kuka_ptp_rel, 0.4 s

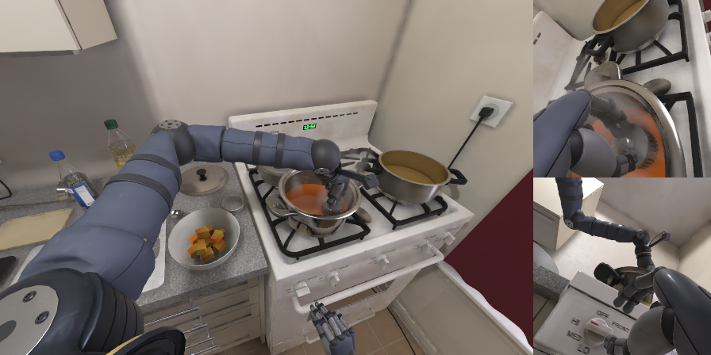R joints 21 16 -86 54 34 83 0, 382 47 821, 50 86 1, 1 -2 100, 35, tips 15 22 125, 23 72 125, 6 72 125, -10 40 66, -21 39 60. L joints 94 37 -97 101 60 -65 62, 600 108 1046, 0 0 -100, -99 17 0, 24, tips 15 -30 123, 23 -70 125, 6 -69 124, -10 -40 65, -21 -39 59. Torso joints 749. Base. Head 32 38. Camera 123 46 1473, 67 42 -61, 53 -85 0

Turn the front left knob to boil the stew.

R: PTP_REL {A1 -0.02, A2 0.02, A3 -0.01, A4 0.10, A5 -0.02, A6 -0.05, A7 -0.08}
R: GRIP(34.8)
L: PTP_REL {A1 4.06, A2 1.63, A3 3.15, A4 1.21, A5 6.06, A6 -3.71, A7 -4.77}
L: GRIP(29.2)
L: SET_thumb({thumb_x -1.0, thumb_y 13.5, thumb_z 2.2})
L: SET_index({index_x 0.9, index_y -2.4, index_z 0.8})
L: SET_middle({middle_x 0.2, middle_y -2.1, middle_z 0.8})
L: SET_ring({ring_x 0.0, ring_y -0.1, ring_z 2.8})
L: SET_little({little_x -0.3, little_y 0.5, little_z 2.1})
